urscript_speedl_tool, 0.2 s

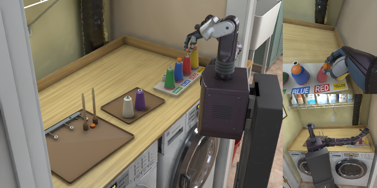R 250 884 1922, -31 91 -28, -47 11 88, 16, tips 12 23 104, 21 49 106, 5 53 104, -8 36 47, -18 35 43. Base. Camera 1054, 0 52 85, 100 0 0

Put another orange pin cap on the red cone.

speedl(in_tool([-0.008, 0.002, -0.001, 0.05, 0.29, -0.02]), a=5)
rq_move(252)
set_thumb([0.000, 0.000, 0.000])
set_index([0.000, 0.000, 0.000])
set_middle([0.000, 0.000, 0.000])
set_ring([0.000, 0.000, 0.000])
set_little([0.000, 0.000, 0.000])
set_base([0.000, 0.000, 0.00])
